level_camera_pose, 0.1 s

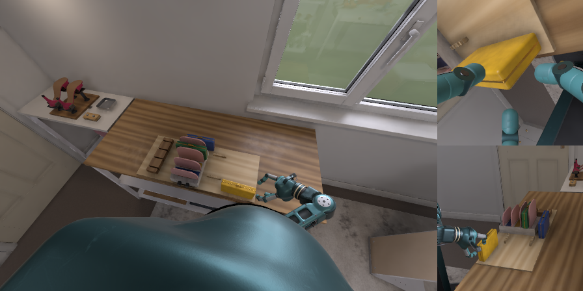R 197 713 236, -62 77 16, 15 32 -94, 56, tips 0 -36 152, 31 18 152, -31 18 152. Base. Camera 1593, 0 83 56, 100 0 0
R549678309438577516515532406056t500500500i500500500m500500500 B500500500

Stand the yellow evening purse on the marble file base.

R547681309438577517513532406056
